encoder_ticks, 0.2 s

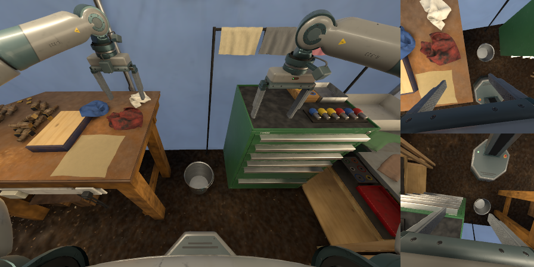R joints 105 51 -89 113 -77 98 -117, 538 -273 303, 0 0 -100, 0 100 0, 128. L joints 102 45 -89 88 -82 100 -137, 656 318 303, 0 0 -100, 0 -100 0, 128. Torso joints 773. Base. Head 0 48. Camera 135 -2 644, 67 0 -75, 0 -100 0
3239,2632,1036,3339,1176,3159,718,128,3206,2566,1036,3046,1113,3181,490,128,773,0,0,2048,2048,2594

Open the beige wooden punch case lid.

3239,2632,1036,3339,1176,3159,718,128,3206,2566,1036,3046,1113,3181,490,128,773,0,60,2049,2047,2594
